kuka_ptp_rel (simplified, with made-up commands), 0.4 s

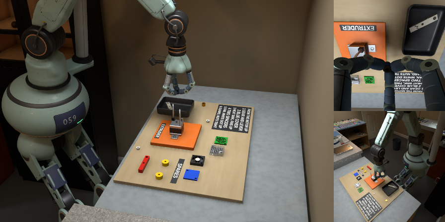R joints -27 23 106 -7 43 -53, 409 211 136, 0 0 -100, 10 99 0, 8, tips 0 -16 132, 8 6 133, -8 5 133. Torso joints 251. Base. Camera 1110 -698 717, -56 67 -49, 78 63 -3

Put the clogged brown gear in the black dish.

PTP_REL {A1 -7.23, A2 3.14, A3 2.04, A4 -2.15, A5 -4.20, A6 -5.58}
GRIP(9.3)
SET_middle({middle_x 0.8, middle_y 1.3, middle_z -0.1})
